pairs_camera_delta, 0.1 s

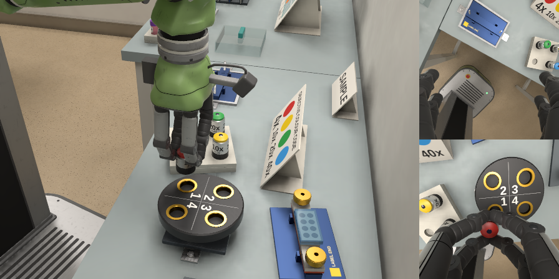R -34 17 612, -2 80 60, -29 57 -77, 0, tips 19 -4 147, 18 7 147, -18 6 146, -18 -5 146. L -113 -285 817, 17 85 50, 25 45 -86, 126, tips 18 74 147, 18 -74 147, -18 -74 147, -18 74 147. Camera 481, 2 -80 -60

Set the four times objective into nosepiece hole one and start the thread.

R: position x=+1 y=+20 z=-1 rotation rx=-0.2 ry=-4.6 rz=-3.8 grip=+1 thumb thumb_x=+0 thumb_y=+10 thumb_z=-5 index index_x=+0 index_y=-15 index_z=-7 middle middle_x=+0 middle_y=-14 middle_z=-7 ring ring_x=+0 ring_y=+14 ring_z=-7 | L: position x=+0 y=+0 z=+0 rotation rx=+0.0 ry=+0.0 rz=+0.0
